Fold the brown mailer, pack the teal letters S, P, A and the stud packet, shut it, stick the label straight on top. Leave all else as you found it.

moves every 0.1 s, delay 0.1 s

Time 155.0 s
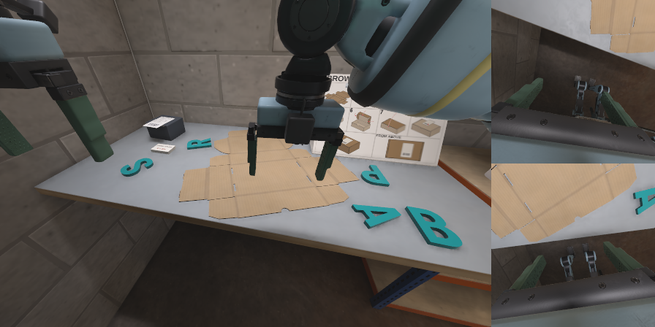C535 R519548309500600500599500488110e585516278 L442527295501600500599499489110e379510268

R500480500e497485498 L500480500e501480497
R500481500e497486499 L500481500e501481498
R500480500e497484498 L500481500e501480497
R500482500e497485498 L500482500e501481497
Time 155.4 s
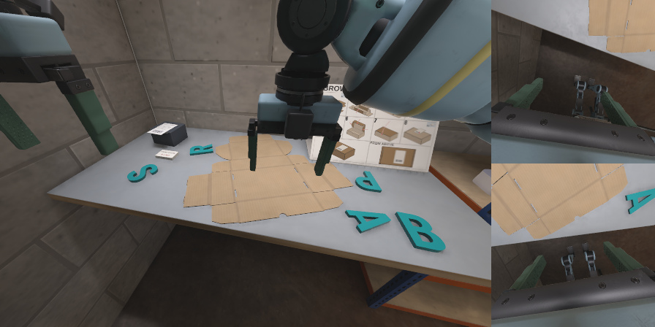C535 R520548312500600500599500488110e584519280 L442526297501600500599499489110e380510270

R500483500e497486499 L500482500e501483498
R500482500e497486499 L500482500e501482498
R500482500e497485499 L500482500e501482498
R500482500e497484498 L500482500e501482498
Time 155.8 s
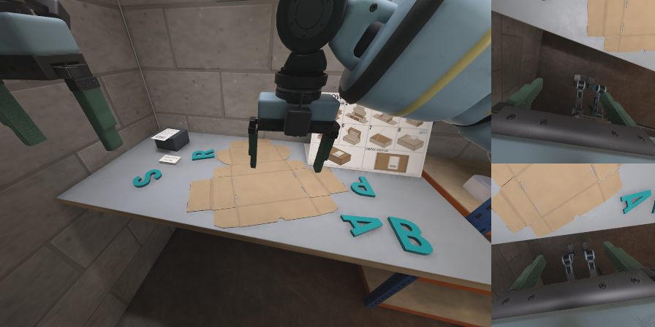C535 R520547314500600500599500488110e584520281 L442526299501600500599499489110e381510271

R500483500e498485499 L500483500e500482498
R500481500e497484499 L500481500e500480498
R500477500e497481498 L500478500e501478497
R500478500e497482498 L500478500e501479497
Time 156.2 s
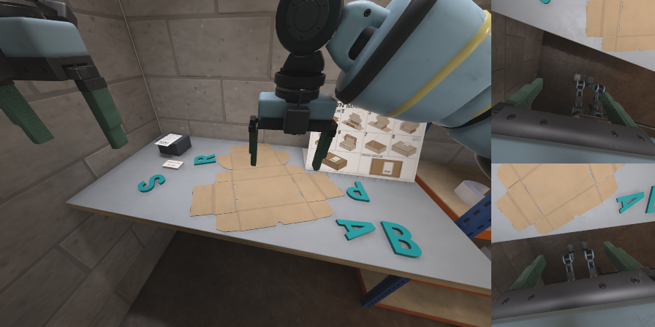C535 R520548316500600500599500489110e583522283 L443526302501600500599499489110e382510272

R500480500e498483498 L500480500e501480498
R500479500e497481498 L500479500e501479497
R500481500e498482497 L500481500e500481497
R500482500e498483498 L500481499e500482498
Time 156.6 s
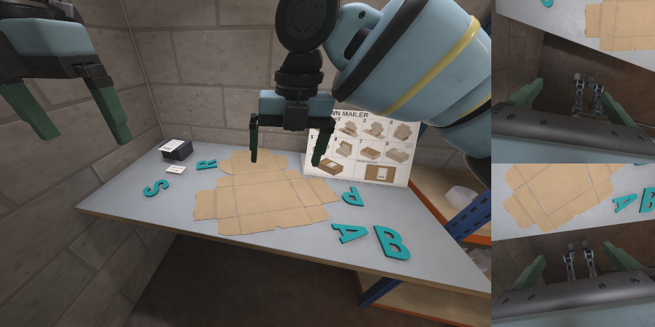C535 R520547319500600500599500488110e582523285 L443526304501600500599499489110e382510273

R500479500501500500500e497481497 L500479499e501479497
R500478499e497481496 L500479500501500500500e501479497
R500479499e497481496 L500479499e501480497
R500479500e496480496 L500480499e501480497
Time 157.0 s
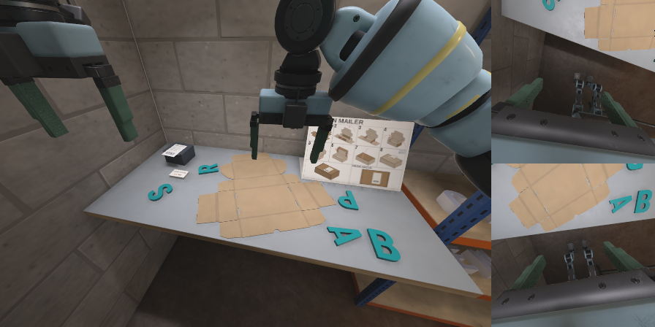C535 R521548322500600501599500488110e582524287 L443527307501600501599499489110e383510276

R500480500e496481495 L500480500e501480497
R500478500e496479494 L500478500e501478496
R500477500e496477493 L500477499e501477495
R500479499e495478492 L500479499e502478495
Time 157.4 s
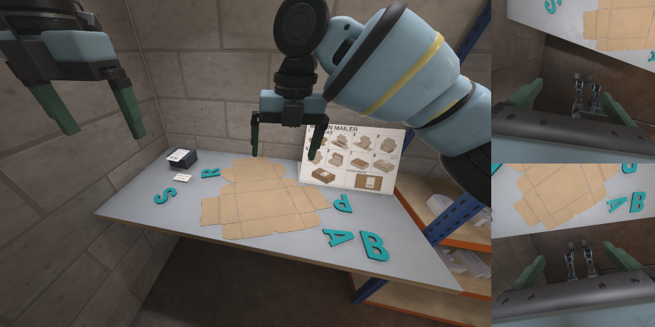C535 R521549327500600501599500488110e581526289 L444528312501600501599499489110e384512279

R499479499e494478491 L500479500e502478494
R499478500e493478490 L500478500e503478493
R500482500e493482490 L500482500e503481493
R501485501e492484489 L500484501e504483493
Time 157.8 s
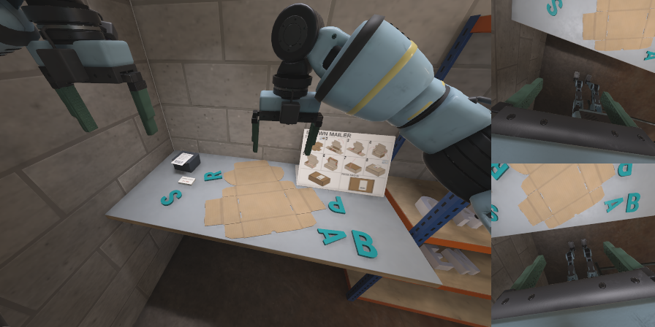C535 R522551335500600501599500488110e579528293 L445530320501600501599499489110e386513285

R500487501e490484487 L500486501500500500500e504483491
R500491501e489488487 L500491501e504485490
R500497501499500500500e491496492 L500497502499500500500e504491494
R500502502e494503498 L500501503
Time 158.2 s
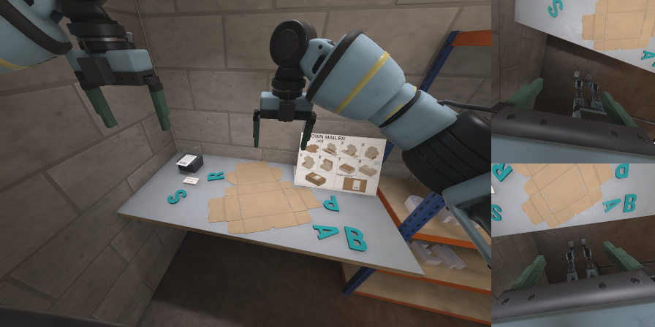C535 R523554346500600501599500489110e576531299 L446533331501600501599499489110e389515292

R500504502499500500500e497505502 L500503503499500500500
L500498501
hold
hold
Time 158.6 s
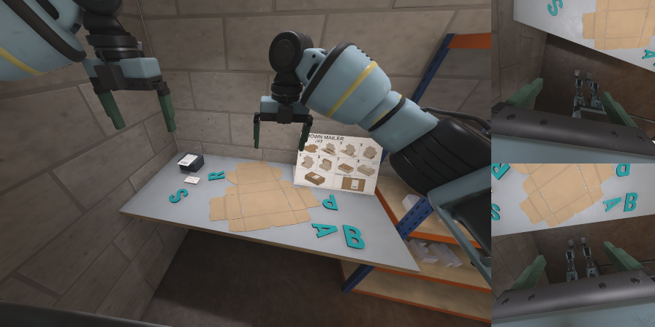C536 R524557348500600499599500489110e574533300 L446535334501600499599499489110e390516293

R501499499501500500500 L501500498
R502508498505499499500e513502498 L507513496501499500500e497498497
R503518494509497499500e526504496 L514527493502498500500e495495493
R504527489513496499500e536502492 L519537489502497500500e495498495
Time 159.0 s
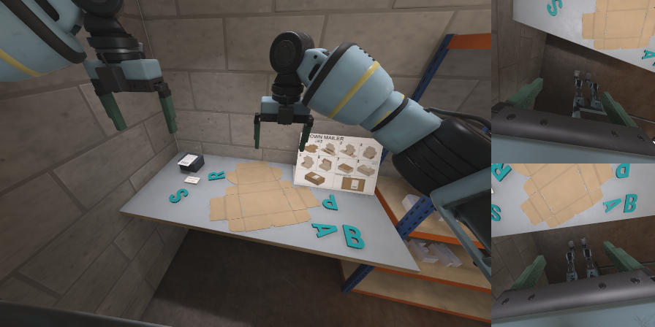C535 R524558348501600502599499489110e577534300 L448538334501600500599499489110e390516293

R505534486515495499500e539498489 L522543487502497500500e497505501
R505537485516494499500e535503489 L523546487503497500500
R505538486516494498500 L523547488503497500500
R505537487516494498500 L523546488503497500500
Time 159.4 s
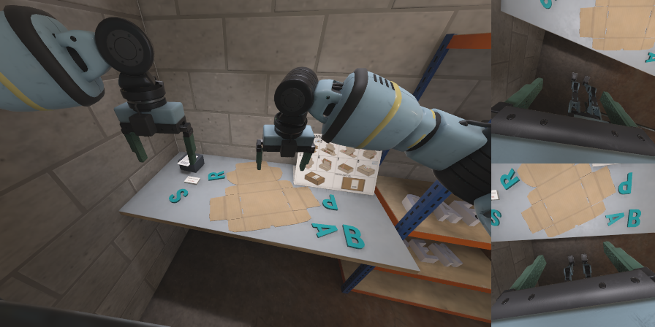C535 R526573343502597524600499496110e592535296 L456556329500600503600500494110e389517293

R505537487516495497500 L523547488502497500500
R505537486516495497500e516524495 L523546488503497499500
R505536487516495497500e513525495 L523546488503498499500
R504530489513496497500 L523546488502497499500
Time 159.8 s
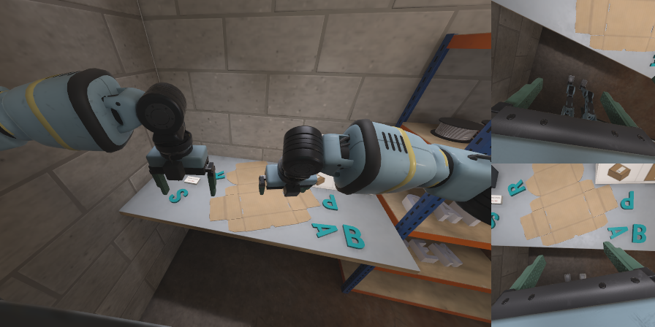C535 R528589337503588547600495504110e601544293 L467577324499600507600501499110e392523299

R502520492510497498500 L524546488503497499500
R501511496 L523547488503497500500
R501503499501500499500 L523547488503497500500
L523546488503497499500
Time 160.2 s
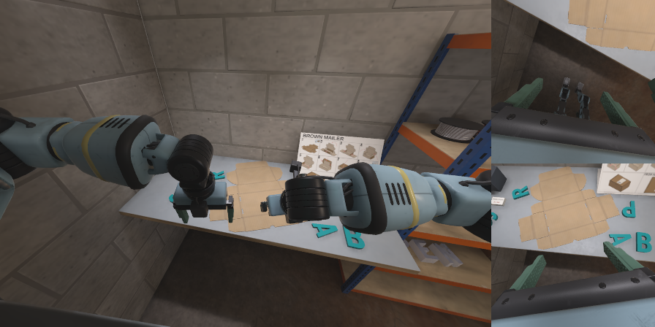C535 R529599333503580560599491507110e604551292 L477598318498599511600501504110e401531306

R500500500 L523547488502497499500
L523547488502497499500
L523545489503498499500e532526511
L519536491502498500500
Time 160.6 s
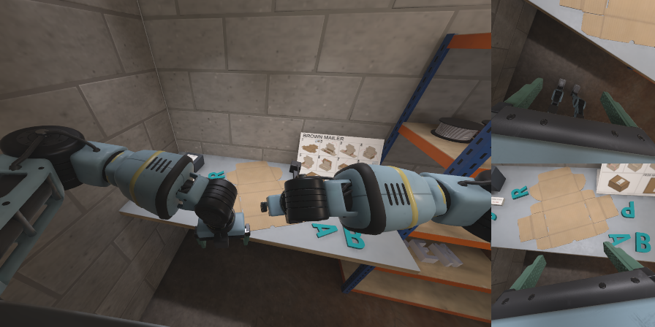C535 R529599333504580560599490507110e604550292 L487619313498599514600501508110e414543313

L513526493502498500500
L507516495
L504508498
L502503500
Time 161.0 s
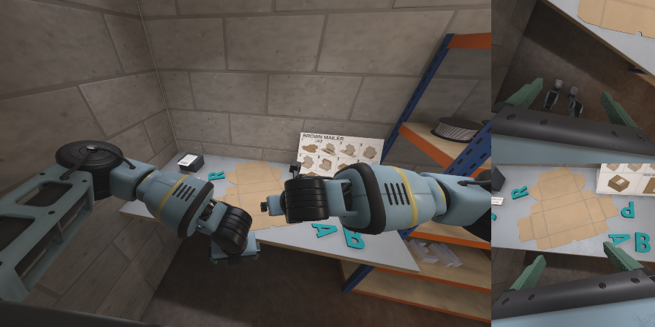C535 R529599333504580560599490507110e604550292 L493632310498598517599501511110e423550316

hold
hold
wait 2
B503500500
B512500501
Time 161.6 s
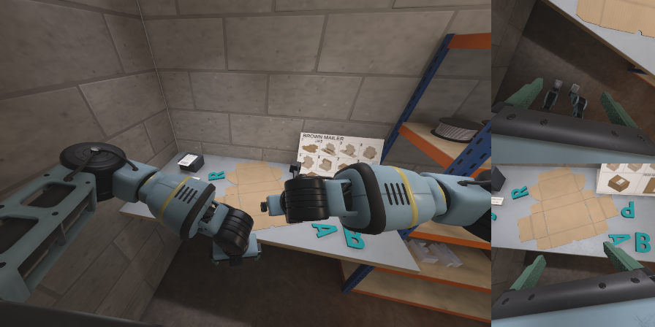C535 R529599333504580560599490507110e604550292 L493633310498598517599500511110e424551316

B524501503
B536502505
B547502505
B555502506
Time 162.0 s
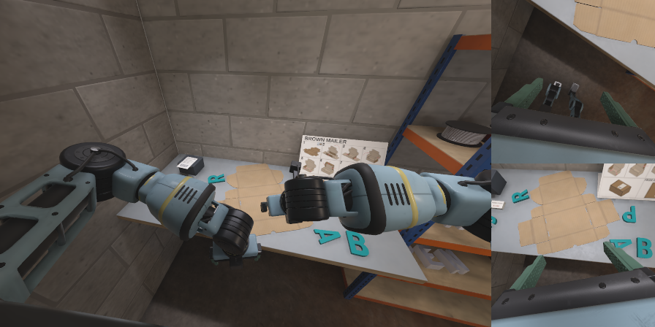C535 R529599333504580560599490507110e604551293 L493632310498598518599500511110e424551317

B560502507
B563502508
B563502507
B561502507
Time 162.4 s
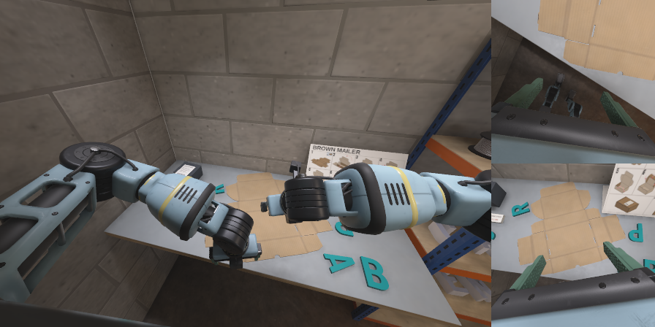C535 R529599333504580560599490507110e604550292 L493633310498598518599500511110e424551316

B555502506
B548502506
B539502505
B527501503
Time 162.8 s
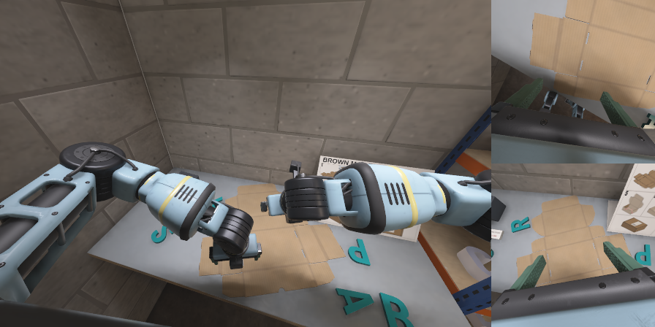C536 R529599333504580559599490507110e604550291 L493633310498598517599500511110e424551315

B515501501
hold
hold
hold
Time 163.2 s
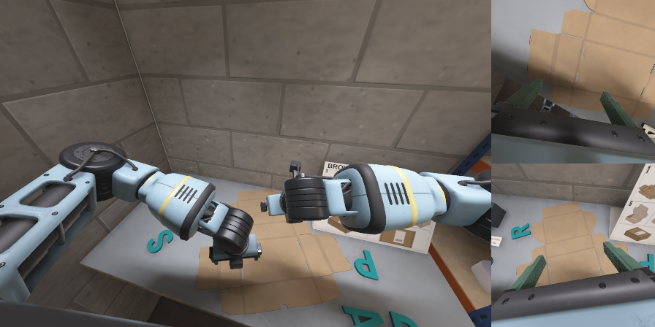C536 R529599333504580559599490507110e604550291 L493633310498599517599500511110e424551315

L500500500
hold
hold
hold
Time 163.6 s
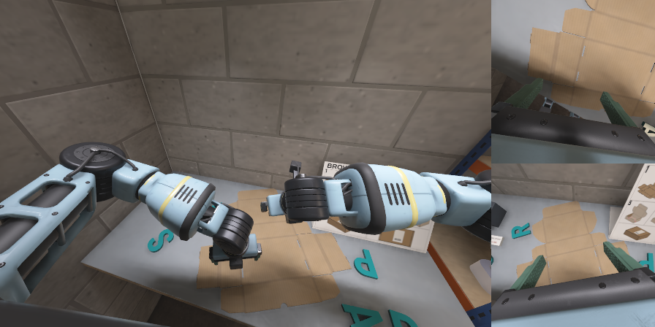C535 R529599333504580560599490507110e604550292 L493633310498598517599500511110e424551315

hold
R510510496496500500500
R520521492492500501500
R529530487489500502500
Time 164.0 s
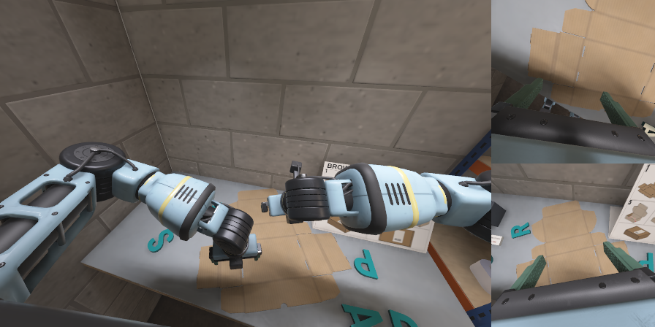C535 R531601332504581558599490507110e606551291 L493633310498598517599500511110e424551316

R535534484486499502500
R537537483485499502500
R537538484485500502500e527509474
R537538484485500501500e524507475
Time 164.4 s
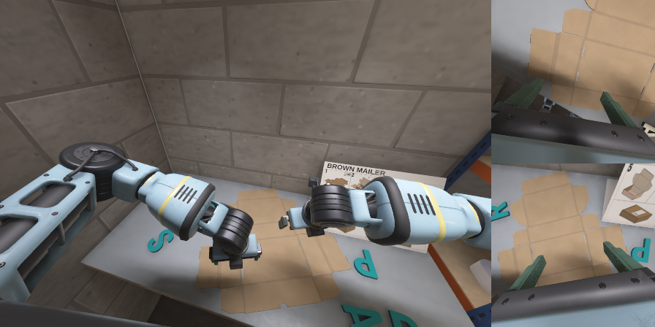C535 R545615326501591541599495510110e618557282 L493633310498598517599500511110e424551316

R536535485486500501500e521508477
R528528488489500501500e515507482
R519519492492500501500e509504489
R510509496496500501500
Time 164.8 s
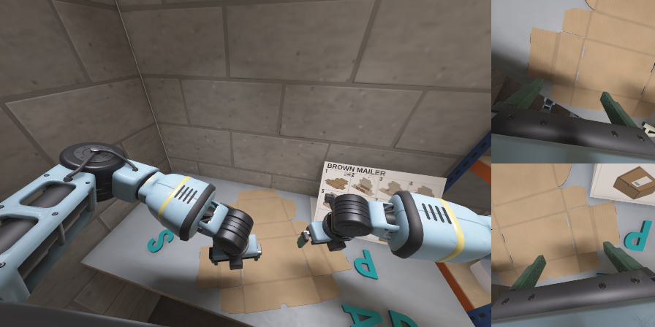C535 R560630319499598522599499510110e627561272 L493633310498598517599500511110e424551316

R505506497498500500500
R502502499
hold
hold
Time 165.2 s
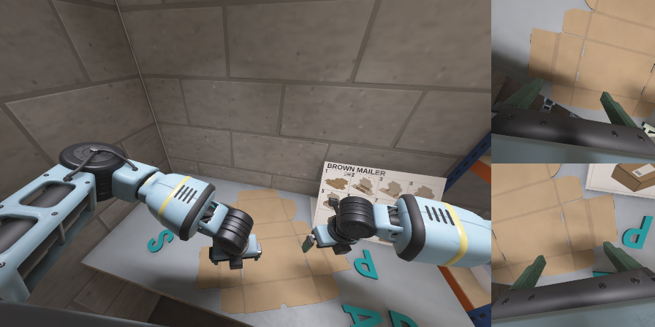C535 R563633318498598518599500511110e628561270 L493633310498598517599500511110e424551316

hold
hold
R500505511498500501500 L505510505498500500500
R499511523496500501495 L511520510496500500500
R499517534495499502500 L516530515494500499500
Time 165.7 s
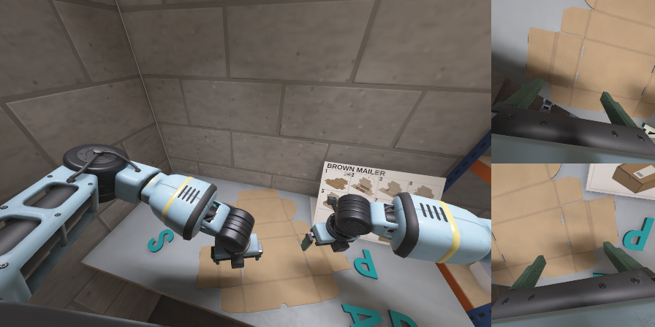C535 R563635321498599516599501511110e628562271 L495636312498599515599501511110e425552316

R499519542495499502500 L520535519493500499500
R499521544495500502500 L521537520493500499500
R499522543495500502494 L520536519493500499500e522524497
R499526539494499502500 L516530515494500499500e520519497
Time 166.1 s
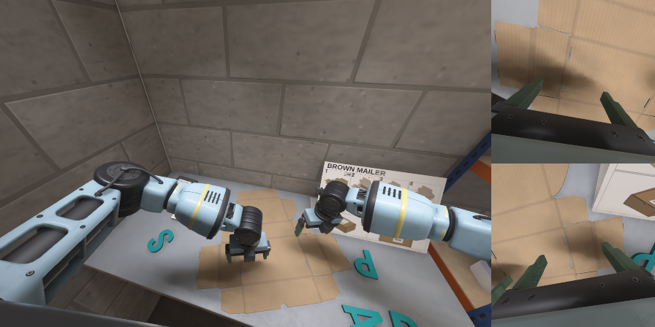C535 R563644339495600507599505511099e618566280 L503651319499600505599501511110e432563315

R499530534494499502500 L512522511496500499500
R500530520496500502500 L506520505
R500525507498500501500 L502519501
R500515501 L500516500
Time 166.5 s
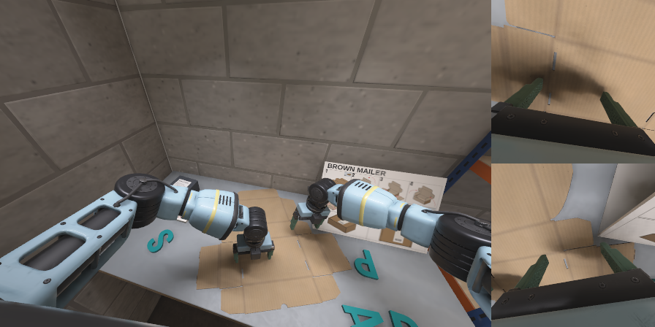C535 R562656350491600499599509511099e604573288 L508661323500600499599500511110e439570314

R500505500500500500500 L500512500
L500511500
L500512500
hold
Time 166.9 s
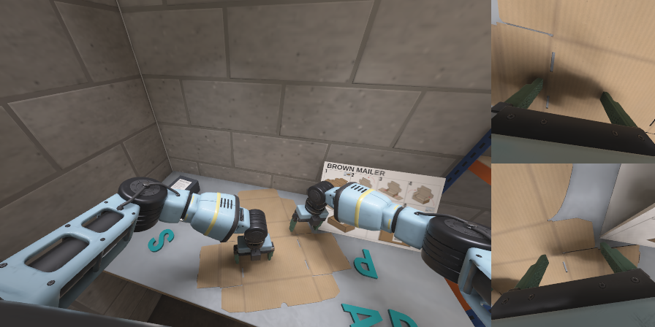C535 R562658351491600499599509512099e602576289 L508663324500600500599500511110e440573314

hold
hold
hold
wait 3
R501498503
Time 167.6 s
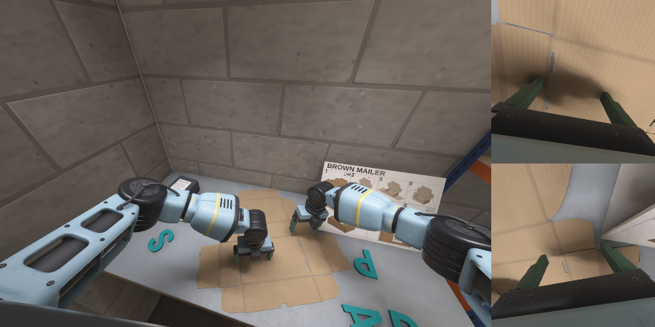C535 R562658351491600499599509511099e602576289 L508663324500600500599500511110e440573314

R501498504
R501499503
hold
hold
R500508502e496500502
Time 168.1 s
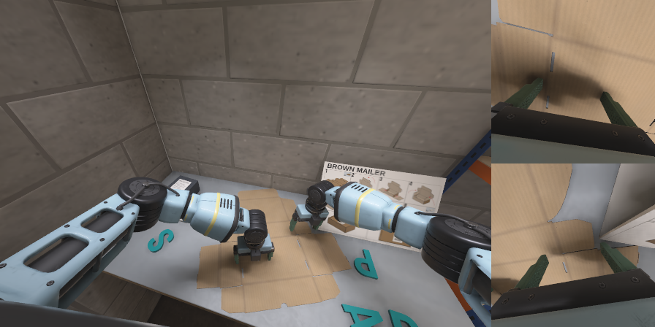C535 R563658351491600499599509511099e602576289 L508663324500600500599500511110e440573314

R499515503
R499516503
R498513502
R497512500500500501500
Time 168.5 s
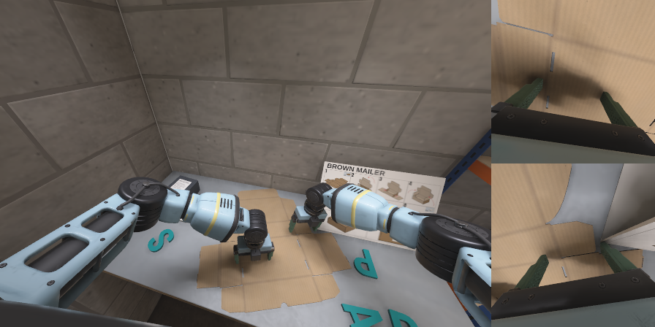C535 R562662352492600499599508511099e599577290 L508663324500600500599500511110e440573314

R496506501
R494503501
R493502500
R493500500500499503497
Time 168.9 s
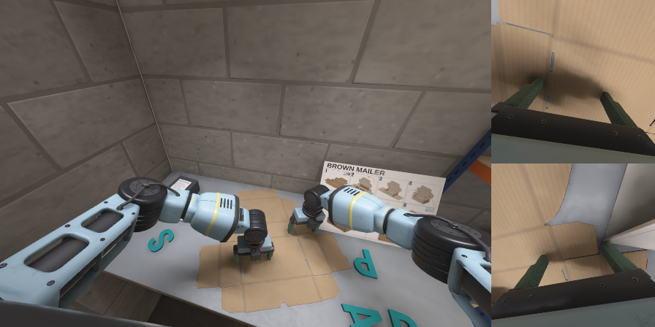C535 R562663352494600499599506511100e598578290 L508663324500600500599500511110e440573314

R495498501500499503497
R497495501500500505500
R496490502499500508500
R496488501499500511500
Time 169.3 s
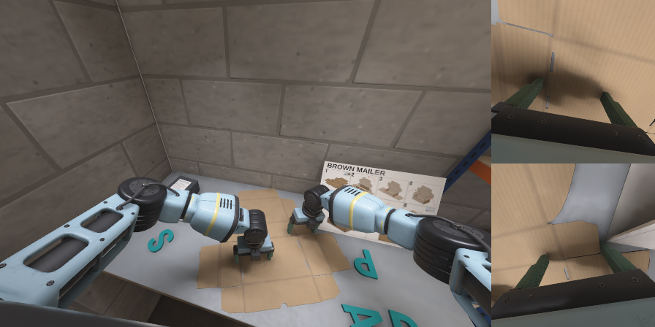C535 R561662351491600499599509511098e599578289 L508663324500600500599500511110e440573314

R496486501499500512500
R496484501499499513500
R495483501498499515500
R494482501498499515500
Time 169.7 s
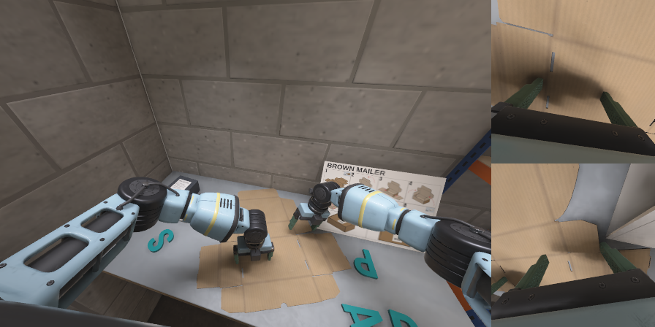C535 R560657351476597498596524511098e604577287 L508663324500600500599500511110e440573314

R492482501498500514500
R488484500499500510500
R483487499
R477490498e498494504
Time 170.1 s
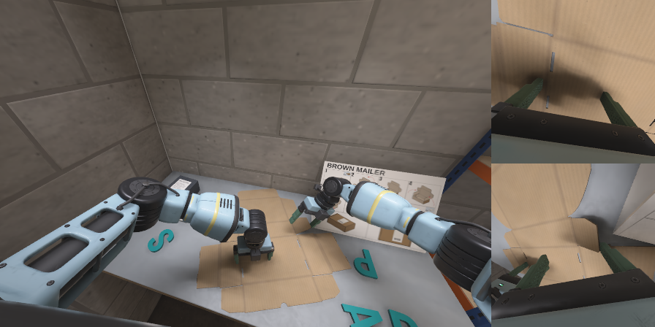C535 R558649351459591496591541510098e607577285 L508663324500600500599500511110e440573314

R473493498
R471498497499499503500
R472504497499499505500
R472510497499499507500
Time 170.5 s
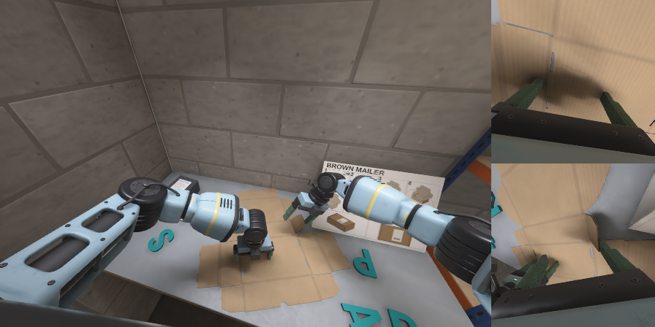C535 R551643351460592496591540509097e606574288 L508663325500600500599500511110e440573315

R473515497499499508500
R476521498499499509503
R482526499499499510500
R485511502500499510500
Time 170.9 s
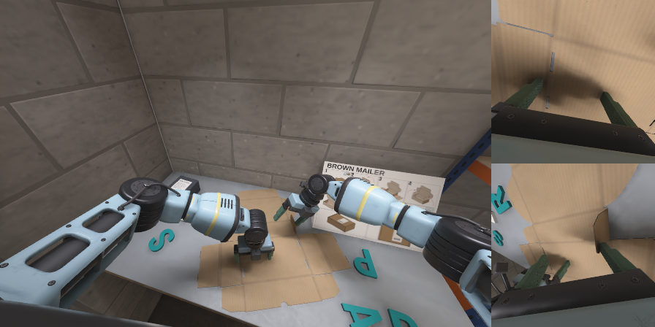C535 R541646349455589494589546509098e603578288 L508663324500600500599500511110e441573314

R489509500500499507500
R491512499500500504500
R493514500
R495513500
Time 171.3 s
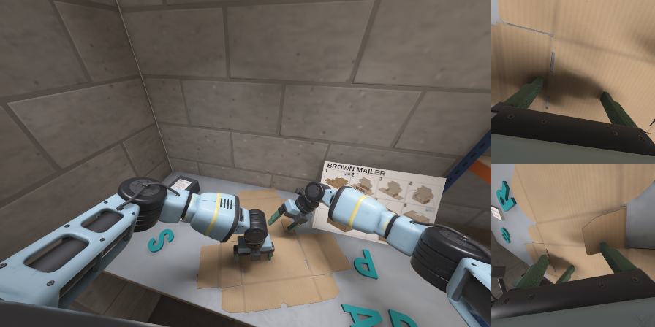C535 R535651349446584494583554510098e599583287 L508663324500600500599500511110e440573314

R496510500
R497506500
hold
hold
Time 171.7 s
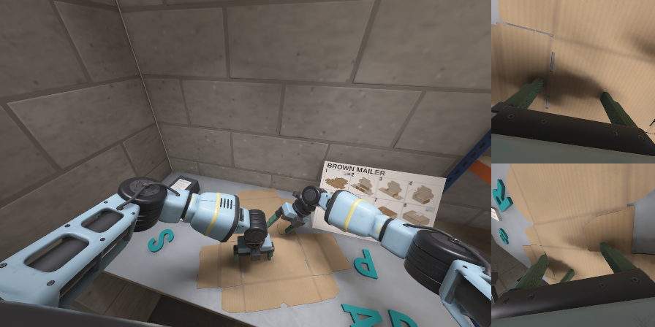C535 R533654348446584494583554510098e597585287 L508663324500600500599500511110e440573314

R503484501500500497500
R507467500500500494500e516475504
R515461493501500491500
R521468481500500490500
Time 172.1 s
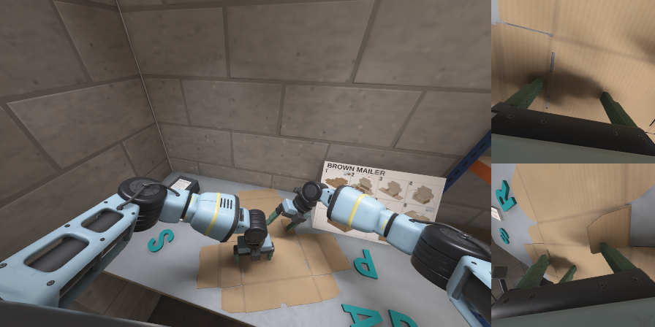C535 R534647348450586495586550510098e601580288 L508663324500600500599500511110e440573314

R527486470500500490500
R531505461501500490500
R533514456501500491500
R533514457500500491500
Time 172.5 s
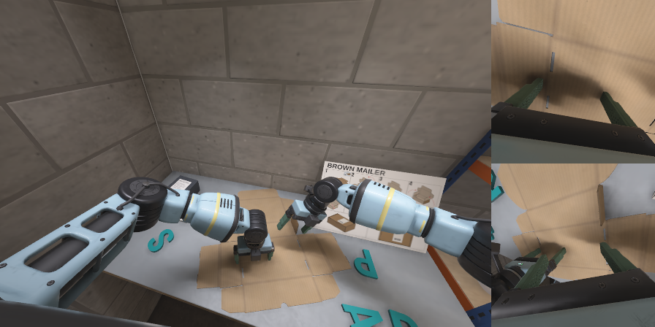C535 R545640335464593497593536511098e615572281 L508663324500600500599500511110e440573314

R532515457500500491500e527493474
R532516457500500491500
R532517458500500491500
R529520461500500491500
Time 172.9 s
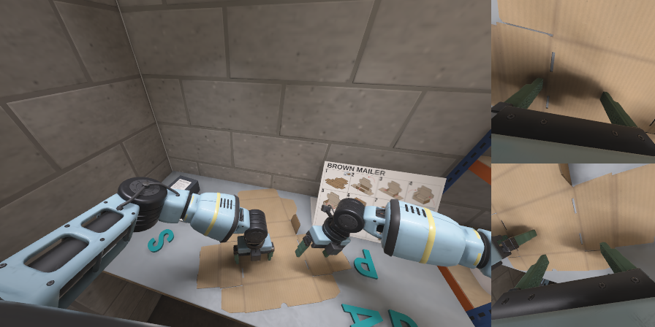C535 R559645316477597498597523511098e627569269 L508663324500600500599500511110e440573314

R519525474500500492500
R510527488500500493500
R504521497500500495500
R502513499
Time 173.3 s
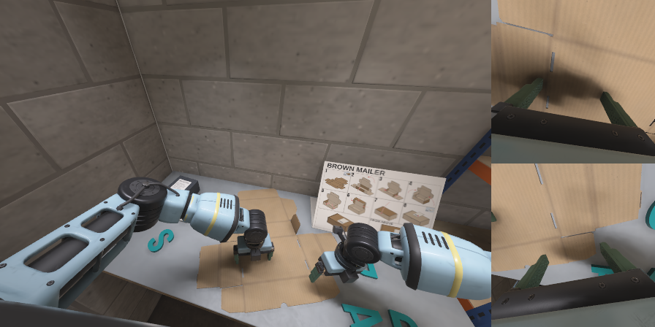C535 R568655304489599499599511511098e631571263 L508663324500600500599500511110e440573314

hold
hold
hold
hold
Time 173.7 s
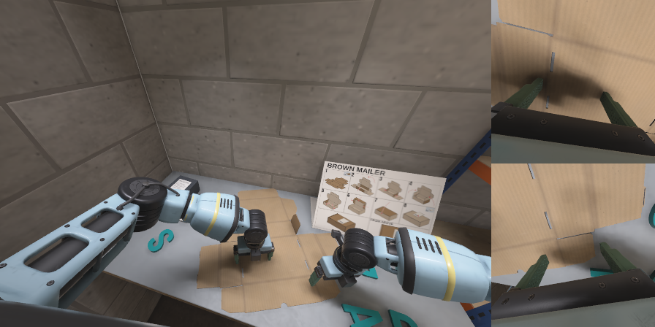C535 R568658303491600499599509511098e631573263 L508663324500600500599500511110e440573314

hold
hold
hold
R500503501
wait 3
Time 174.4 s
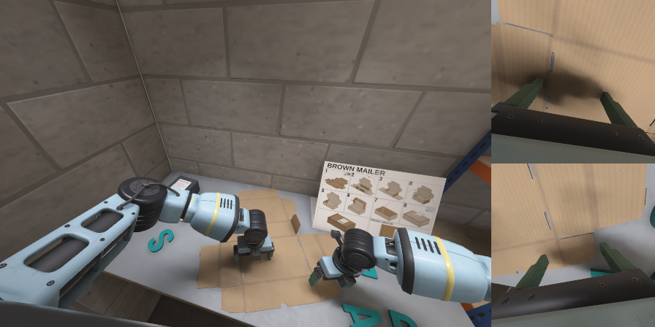C535 R568659303491600499599509511098e631573263 L508663324500600500599500511110e440573314

R499507499
R497513498
R498515498
R498512500e496503505
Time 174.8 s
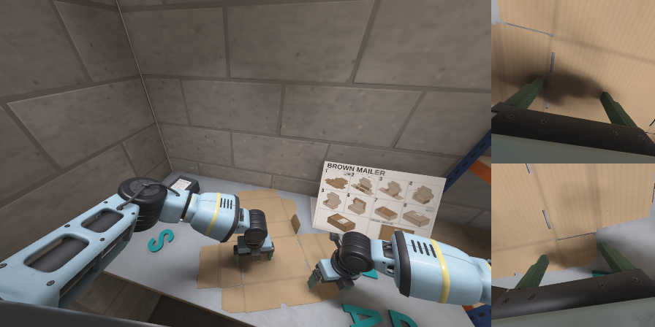C535 R567662302491600499599509511098e630575263 L508663324500600500599500511110e440573314

R497507501e496501505
R495506500
R493505500
R492504500
